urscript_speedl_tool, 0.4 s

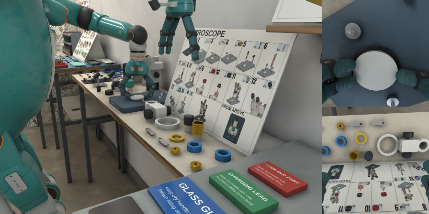R 47 74 704, 0 100 -1, -49 0 87, 126, tips 0 -75 146, 12 74 147, -12 74 147. L -93 279 968, -4 100 -1, 100 4 -1, 49, tips 0 34 131, 12 -32 132, -12 -32 132. Base. Camera 305, 0 31 95, 100 0 0

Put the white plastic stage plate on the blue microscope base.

speedl(in_tool([0.000, 0.000, 0.000, 0.00, 0.00, 0.00]), a=5) # right
rq_move(0) # right
set_thumb([0.000, 0.000, 0.000]) # right
set_index([0.000, 0.000, 0.000]) # right
set_middle([0.000, 0.000, 0.000]) # right
speedl(in_tool([-0.001, -0.001, -0.011, 0.00, 0.00, 0.00]), a=5) # left
rq_move(141) # left
set_thumb([0.000, 0.012, 0.014]) # left
set_index([0.000, -0.015, 0.014]) # left
set_middle([0.000, -0.012, 0.014]) # left
set_base([0.000, 0.000, 0.000])
